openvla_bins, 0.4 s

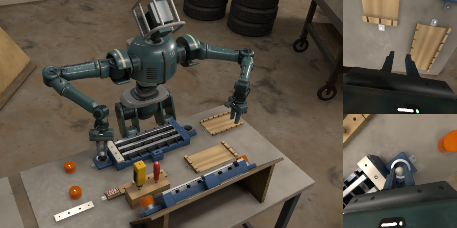R -333 190 1726, -3 95 31, -99 1 -12, 21. L 334 28 1897, -6 79 61, -43 -58 70, 30. Base. Camera 1296, 7 -79 -61

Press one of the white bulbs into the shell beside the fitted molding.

128 134 133 128 128 128 0 128 128 128 128 128 128 70 128 128 128
